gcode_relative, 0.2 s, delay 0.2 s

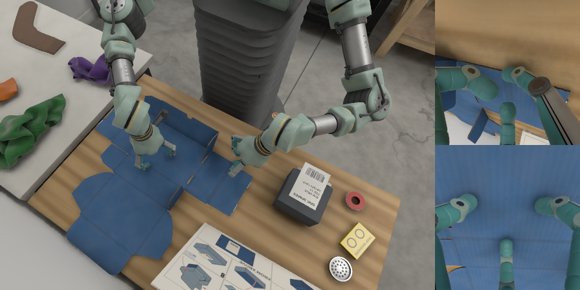R 608 -28 16, 0 -1 -100, 50 87 -1, 73, tips 0 -48 146, 37 23 145, -37 20 146. L 503 207 13, 19 -39 -90, -38 81 -44, 10, tips 0 0 147, 17 -10 108, -17 -9 109. Base. Camera 766 307 731, -36 -23 -90, -51 86 -1

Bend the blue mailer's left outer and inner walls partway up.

T1 G91 G1 X0.0 Y0.0 Z0.0 A0.0 B0.0 C0.0 S58.1
T2 G91 G1 X-0.8 Y-0.8 Z-0.2 A0.0 B0.0 C0.0 S10.9
